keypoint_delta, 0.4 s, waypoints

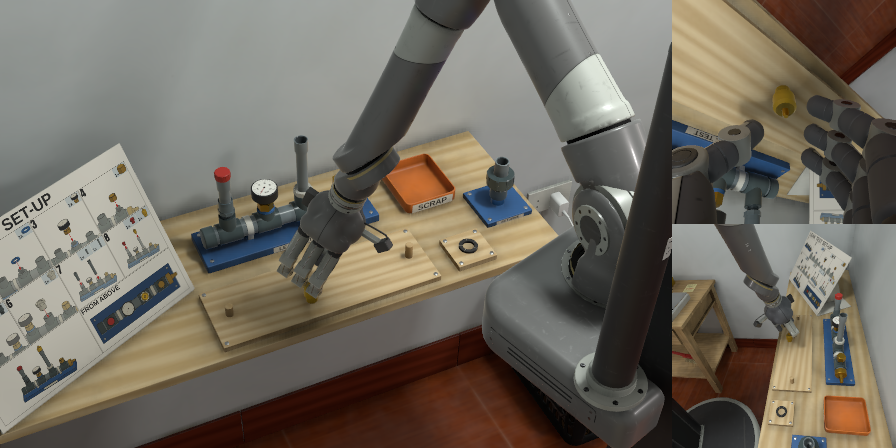R -55 1315 1292, -33 94 7, -48 -10 -87, 40, tips 0 -32 176, 30 30 178, 0 31 178, -30 31 178. Base. Camera 1395, -1 68 73, 100 1 0

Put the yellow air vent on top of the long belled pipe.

R501545497500502502497500494t500500500i500500500m500500500r500500500 B500500500
